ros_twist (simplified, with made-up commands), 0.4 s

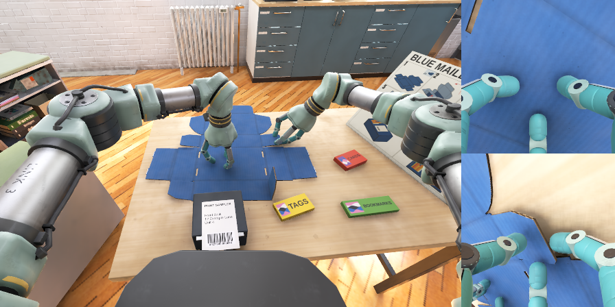R 668 -173 804, 9 50 -86, -83 -44 -34, 26, tips 0 -21 147, 18 11 147, -18 10 146. L 571 28 797, 0 0 -100, 87 -49 0, 40, tips 0 28 146, 24 -14 146, -24 -14 146. Base. Head 0 44. Camera 106 -1 1281, 71 0 -70, 0 -100 0

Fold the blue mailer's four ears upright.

right_twist: {linear: {x: 0.000, y: 0.029, z: 0.070}, angular: {x: 0.00, y: 0.00, z: 0.00}}
right_gripper: {position: 0.026}
right_thumb: {thumb_x: 0.000, thumb_y: 0.000, thumb_z: 0.000}
right_index: {index_x: 0.000, index_y: 0.000, index_z: 0.000}
right_middle: {middle_x: 0.000, middle_y: 0.000, middle_z: 0.000}
left_twist: {linear: {x: 0.000, y: 0.000, z: 0.000}, angular: {x: 0.00, y: 0.00, z: 0.00}}
left_gripper: {position: 0.043}
left_thumb: {thumb_x: 0.000, thumb_y: 0.000, thumb_z: 0.000}
left_index: {index_x: 0.000, index_y: 0.000, index_z: 0.000}
left_middle: {middle_x: 0.000, middle_y: 0.000, middle_z: 0.000}
cmd_vel: {linear: {x: 0.000, y: 0.000}, angular: {z: 0.000}}
head: {pan: 0.00, tilt: 0.00}
